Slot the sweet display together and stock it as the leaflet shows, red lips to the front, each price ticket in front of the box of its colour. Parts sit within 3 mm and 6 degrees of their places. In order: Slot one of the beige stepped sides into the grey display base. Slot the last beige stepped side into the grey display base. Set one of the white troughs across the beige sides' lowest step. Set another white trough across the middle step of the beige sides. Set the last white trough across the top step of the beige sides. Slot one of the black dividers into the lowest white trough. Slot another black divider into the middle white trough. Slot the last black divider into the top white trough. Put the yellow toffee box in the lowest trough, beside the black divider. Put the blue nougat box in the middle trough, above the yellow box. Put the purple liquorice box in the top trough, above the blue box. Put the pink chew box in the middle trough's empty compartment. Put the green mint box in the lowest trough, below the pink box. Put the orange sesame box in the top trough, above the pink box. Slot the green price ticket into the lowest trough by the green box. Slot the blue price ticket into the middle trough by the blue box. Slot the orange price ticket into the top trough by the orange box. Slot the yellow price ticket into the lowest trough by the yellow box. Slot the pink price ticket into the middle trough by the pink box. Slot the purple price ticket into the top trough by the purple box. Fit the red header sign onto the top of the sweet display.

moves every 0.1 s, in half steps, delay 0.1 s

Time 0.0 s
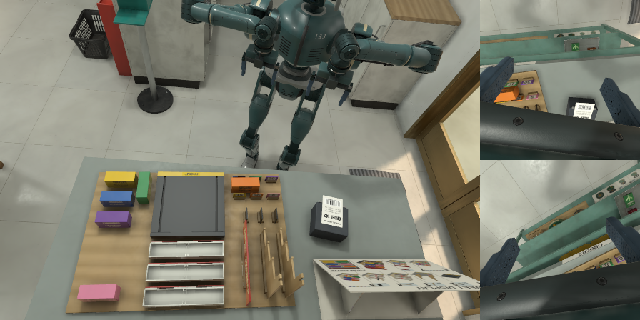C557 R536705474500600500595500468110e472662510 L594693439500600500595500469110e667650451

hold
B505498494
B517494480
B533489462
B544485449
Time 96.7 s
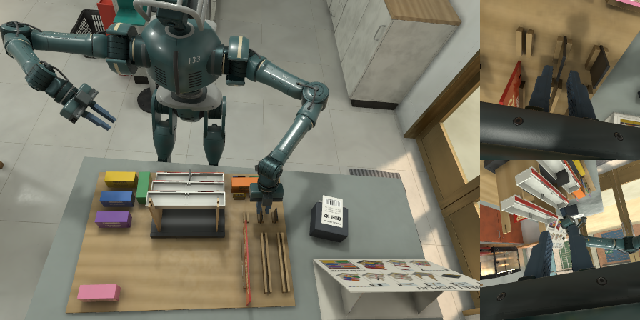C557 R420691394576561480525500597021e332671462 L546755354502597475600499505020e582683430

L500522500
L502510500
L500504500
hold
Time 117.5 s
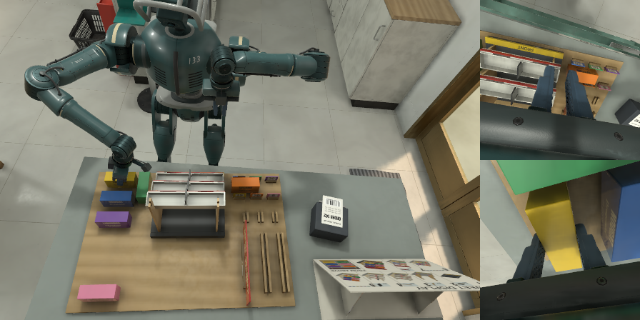C557 R412758384474596499505501400038e367673415 L502694414499600501600501505016e574653434

R510428501e502460512
R526416498e513454508
R544414500e526456500
R566424498e547466487
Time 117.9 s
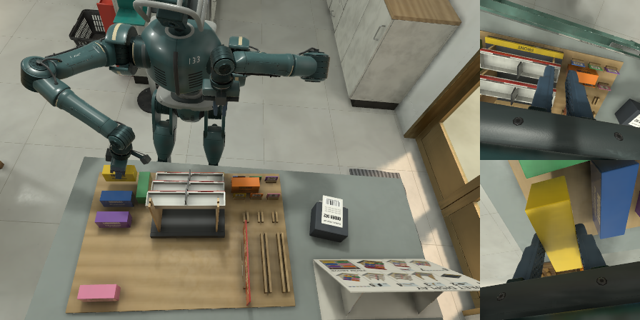C557 R415744384474597499505500400038e367666417 L502694414499600501600501505016e574653434

R585442498e566472478
R599458498502500498500e579480474
R605466497
R607472499
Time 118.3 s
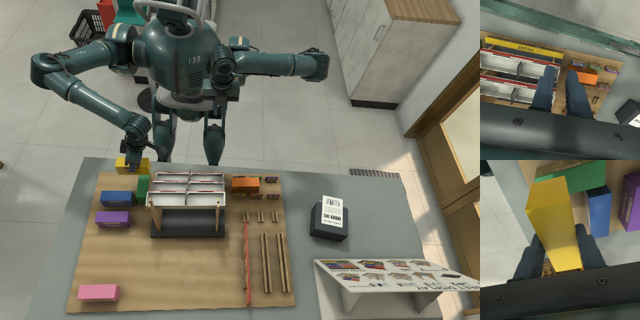C557 R431730383474597500505501400038e380660414 L502694414499600501600500505016e574653434

R605478499
R601490498
R591506499
R561532499
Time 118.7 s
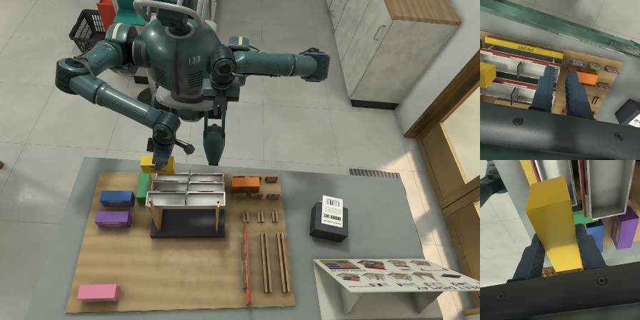C557 R453726383474597500505501400038e399659410 L502694414500600501600500505016e574653434

R526552498
R504552497
R500540500
R500522502
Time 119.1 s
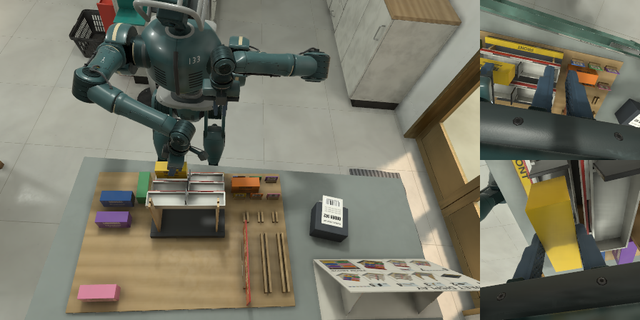C557 R461734382475597500505501400038e407665407 L502694414499600501600500505016e574653434

hold
hold
hold
R499502496500502502500
R499504494
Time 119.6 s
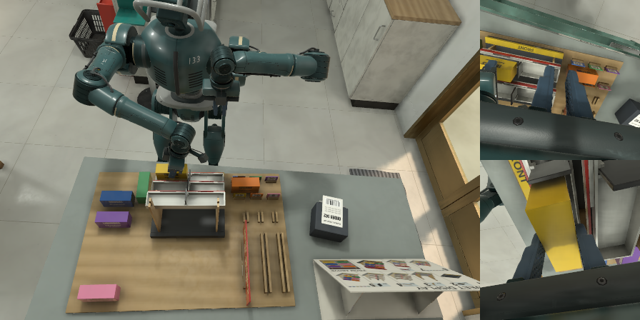C557 R461737382475597500505501400038e407666407 L502694414499600501600501505016e574653434

R499506496
R498508500
R498510500
R500510500
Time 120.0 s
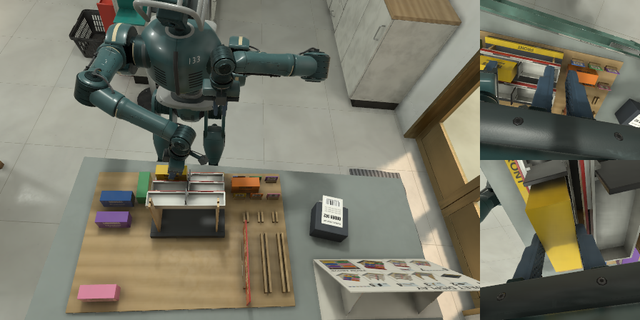C557 R461738382474597500504501400038e408667407 L502694414499600501600501505016e574653434

R500512500
R500514500
R500518500e508502499
R500520500
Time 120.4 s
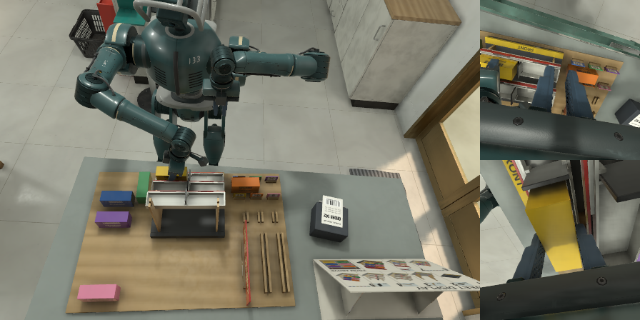C557 R461741382474596500504501400038e408668406 L502694414499600501600501505016e574653434

R500516500
R500510500
hold
hold
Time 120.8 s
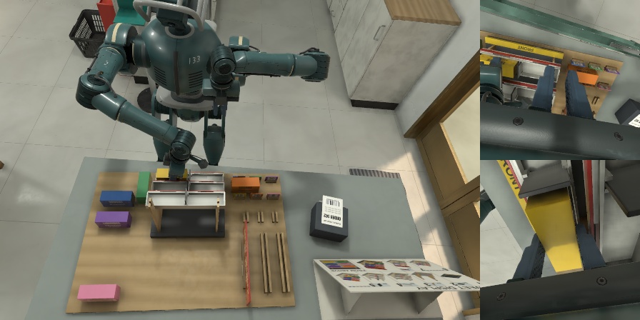C557 R461744382474597500504501400038e409669406 L502694414499600501600501505016e574653434

R500504500500500502510
R500504500500500502505
R500504500
R500504500502500500500
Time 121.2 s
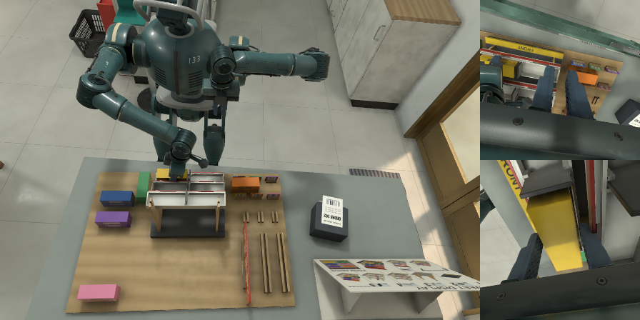C557 R461744382473596499504500400043e409669406 L502694415499600501600501505016e574653434

R500490500
R500468500
R498440498
R492418497
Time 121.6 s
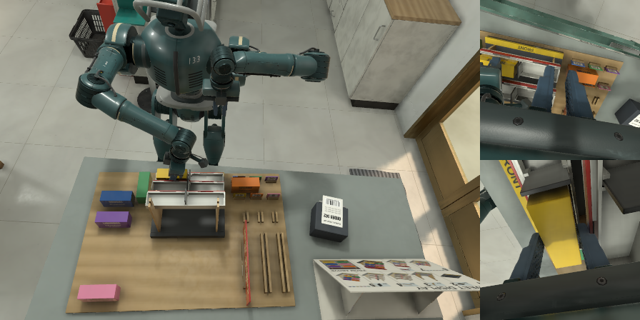C557 R461742382473596500504501400043e409668406 L502694414499600501600501505016e574653434

R470424490501500496500
R434452475501500490500
R406482463502500486509
R397504460502500484500
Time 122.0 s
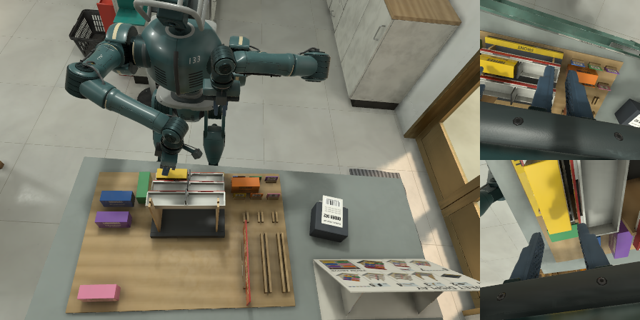C557 R455728379477597500505501400043e400661409 L503694414499600501600501505016e574653434

R404526463500498484500
R412548466500498486500
R419562469500500488500
R421568471500500488500e440538515
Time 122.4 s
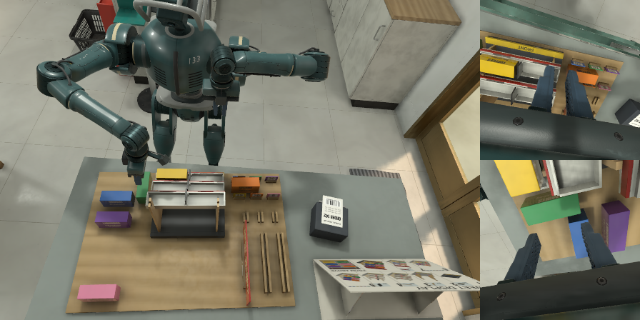C557 R434732372488599500506501400052e379666412 L502694414499600501600501505016e574653434

R427564472501500490500
R436556475499500490500
R447548479499500492500
R457536484499500494500
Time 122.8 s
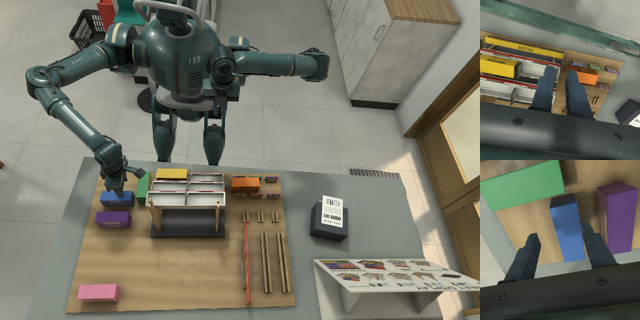C557 R419746366497600501506501400052e368674415 L502694414499600501600501505016e574653434

R474522490499500496500
R489510495
hold
hold
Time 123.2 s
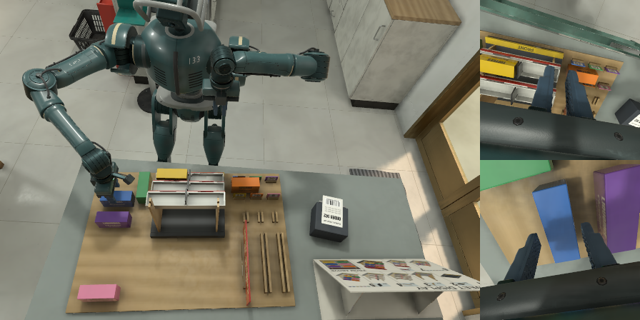C557 R413751364500600501506501400052e364678416 L502694414499600501600501505016e574653434

hold
R500508500
R500518502
R500530502
R500534500
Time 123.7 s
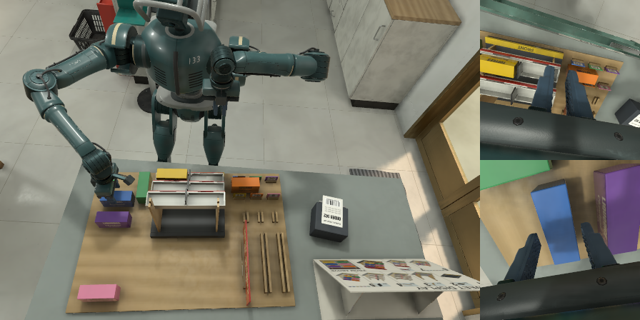C557 R413753364500600500506500400052e364678416 L502694414499600501600501505016e574653434

R500528500
R500516500
hold
R500502500
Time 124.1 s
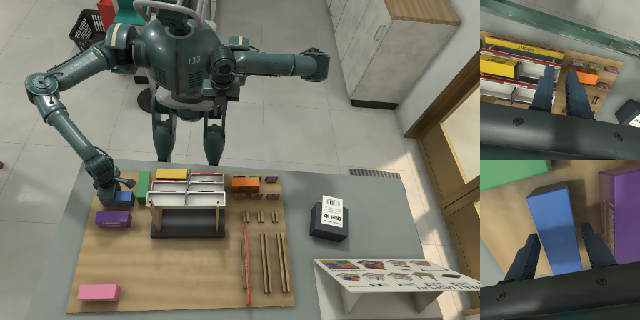C557 R413758364500600500506500400052e365681415 L502694414499600501600501505016e574653434

R500500500500500500460
R500500500500500500460
R500500500500500500460
R500500500500500500460
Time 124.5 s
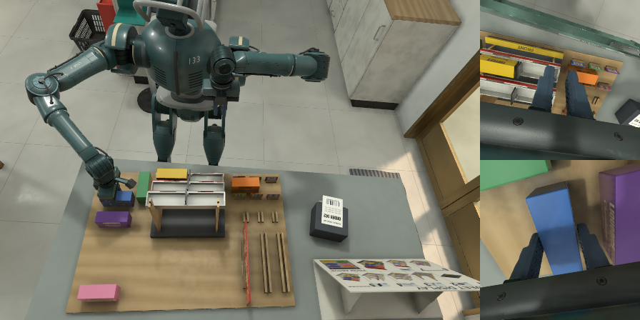C557 R413759364500600500506500400040e365681415 L502694414499600501600501505016e574653434

hold
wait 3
R500484500
R500466500
R506442499
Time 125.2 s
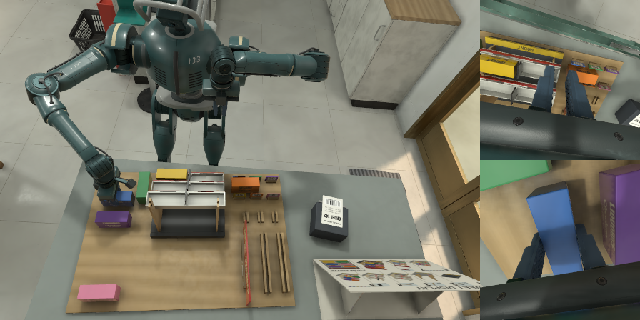C557 R413758364500600501506501400038e364681415 L502694414499600501600501505016e574653434

R512426500
R522410501e510456503
R535404501e522450499
R549404503502500500500e532452495
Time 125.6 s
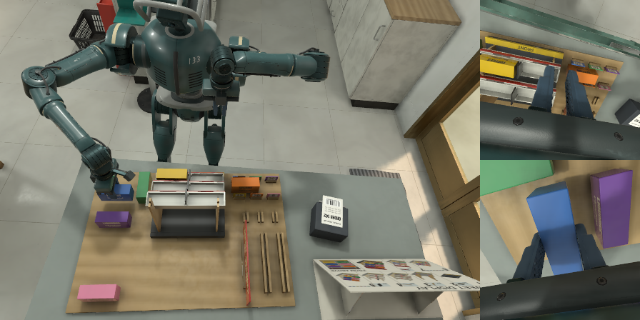C557 R415743364500600500506500400038e365674416 L502694414499600501600501505016e574653434

R557408504
R561410503
R565414503
R571424504
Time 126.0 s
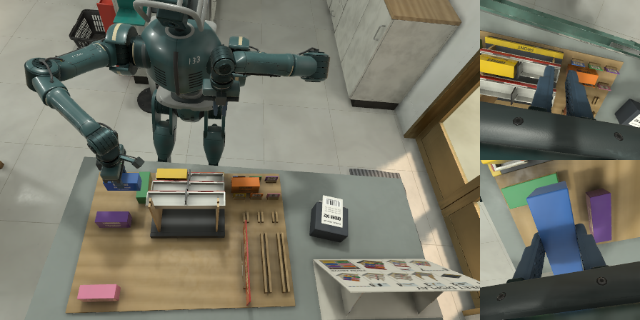C557 R426723364500600501506501400038e373665415 L502694414499600501600501505016e574653434

R579440505500502500500
R592466505
R604492505
R602514505e584500482
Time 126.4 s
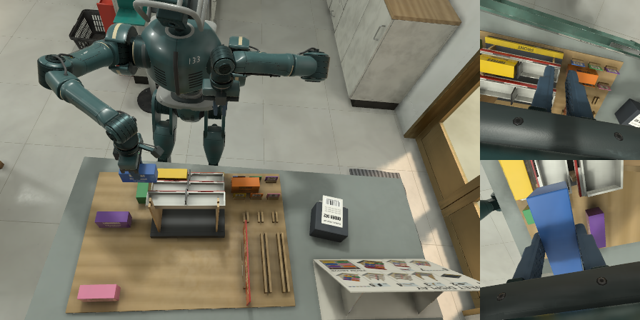C557 R443711365500600501505501400038e386659412 L502694414500600501600500505016e574653434

R592526507500500500500
R557542504
R525556502
R504552499
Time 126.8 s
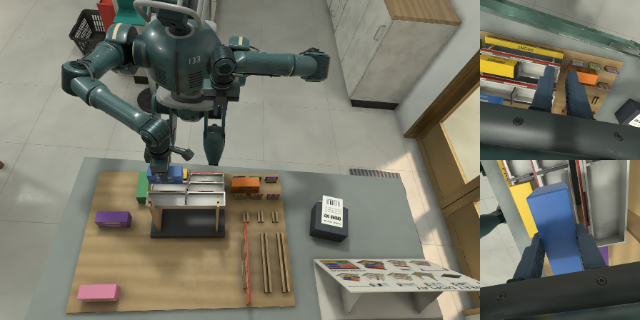C557 R461716366499600501505501400038e401661409 L503694414499600501600501505016e574653434

R500540500
R500520500
hold
hold
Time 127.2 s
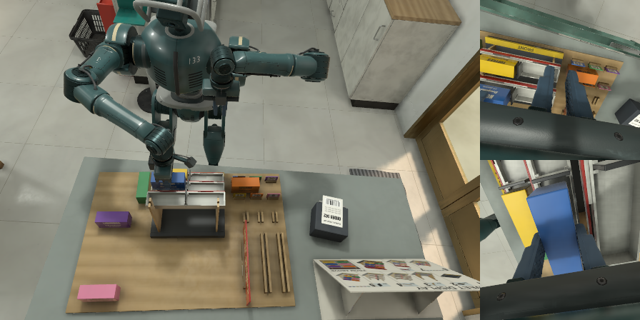C557 R462724366500600501505501400038e401665407 L502694414499600501600501505016e574653434

R497502496
R499504494502502500500
R499508496
R500508500
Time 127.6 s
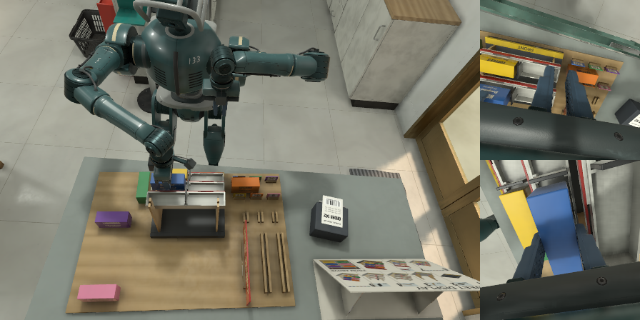C557 R462725366500600502504502400038e401666407 L502694414499600501600501505016e574653434

R500508500
R500508500
R500512500
R500516500
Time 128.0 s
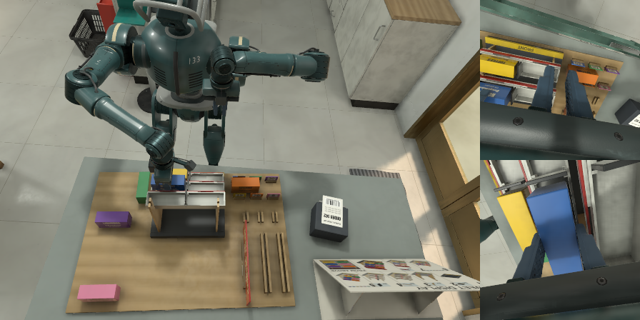C557 R462727366500600502504502400038e401666407 L502694414499600501600501505016e574653434

R500518500
R500520500
R500516500
R500510500
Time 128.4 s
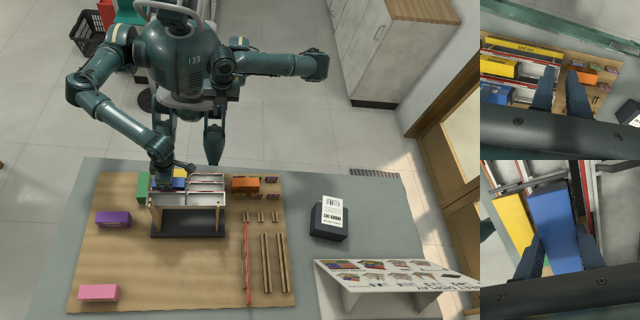C557 R462731366500600502504502400038e401668406 L502694414499600501600501505016e574653434

hold
hold
R500502502500498500510
R500502500500498500505
hold
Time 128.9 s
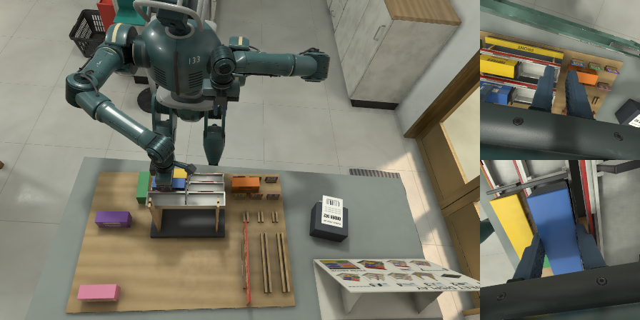C557 R462732366500600502504502400041e401669406 L502694414499600501600501505016e574653434

R500500500
R500496502
R500478500
R498454500
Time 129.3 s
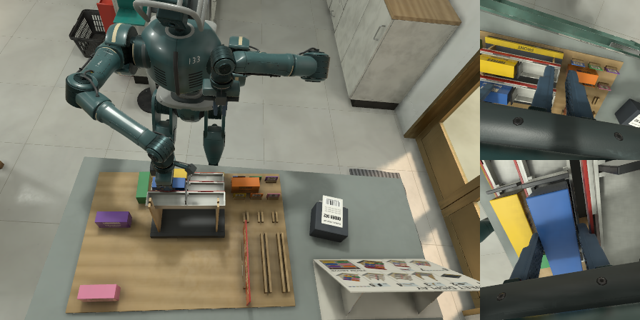C557 R462732366500600502505502400043e401669406 L502694414499600501600501505016e574653434

R498432498
R489420494
R459438480
R424466466500500500509
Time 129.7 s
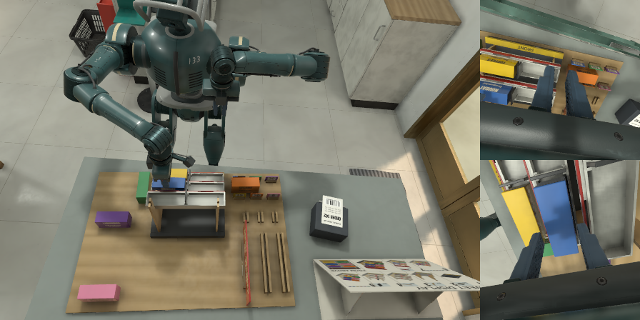C557 R461719365500600502505502400043e401664408 L502694414499600501600501505016e574653434

R407498457e449500507
R407520457
R417544459498500500500
R424562465
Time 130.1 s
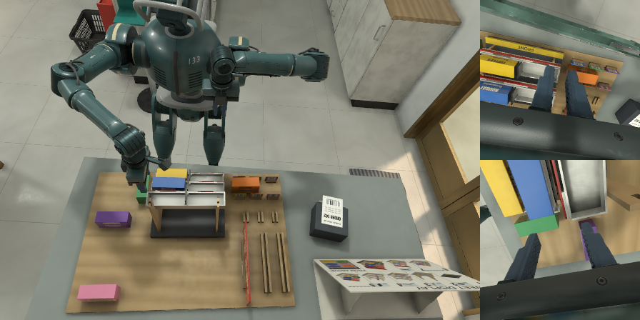C557 R444717357500600502505502400052e391663409 L502694414499600501600501505016e574653434

R428572466
R431576468
R435578471
R442578474498498500500
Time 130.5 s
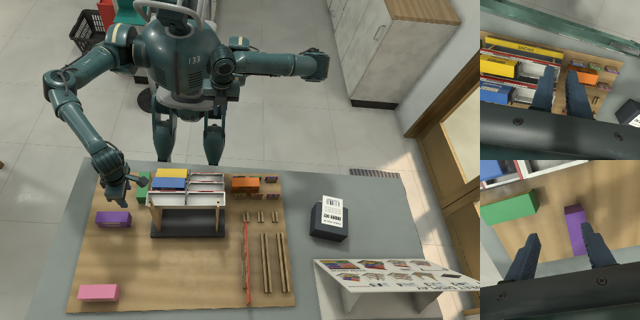C557 R428731350500600501505501400052e383671409 L502694414499600501600501505016e574653434

R450570477
R459560480
R467548485
R474536490
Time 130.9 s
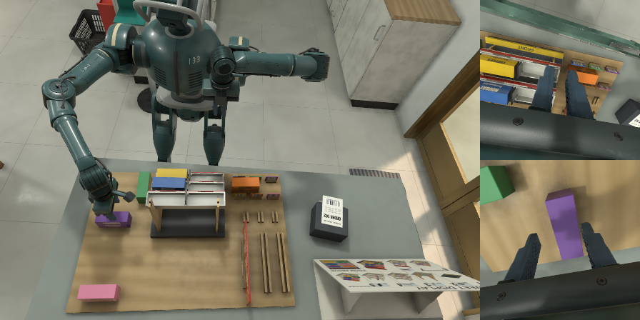C557 R418746345500600501506501400052e380680408 L502694414499600501600501505016e574653434

R485518494
hold
R500500498
hold
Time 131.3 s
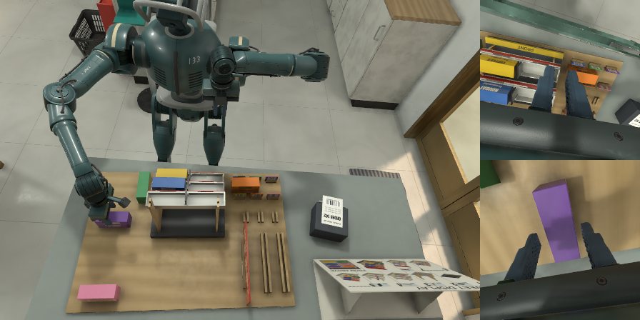C557 R414751344500600501506501400052e379683408 L502694414499600501600501505016e574653434

hold
R500508502
R500518502
R500530500
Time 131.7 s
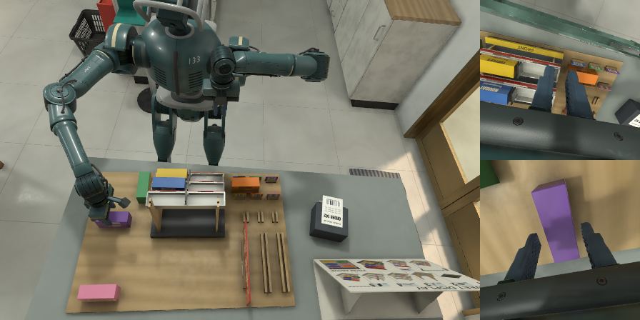C557 R414751344500600500506500400052e379683408 L502694414499600501600501505016e574653434

R500536500
R500530500
R500516500
R500506500
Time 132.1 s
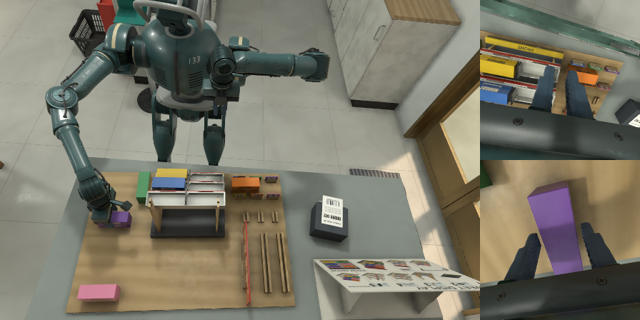C557 R414758344500600501505501400052e380686408 L502694414499600501600501505016e574653434

hold
hold
R500500500500500500460
R500500500500500500460
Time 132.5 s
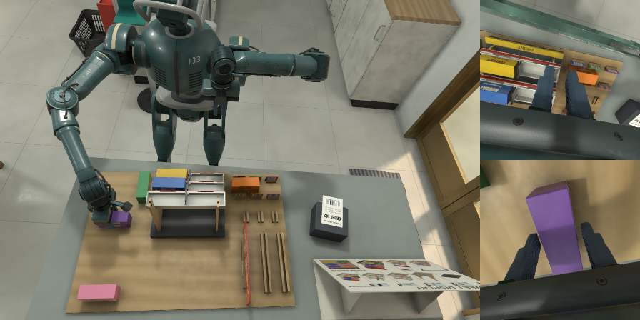C557 R414759344500600500506500400052e380687408 L502694414499600501600501505016e574653434

R500500500500500500460
R500500500500500500460
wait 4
R500484500
R502466500
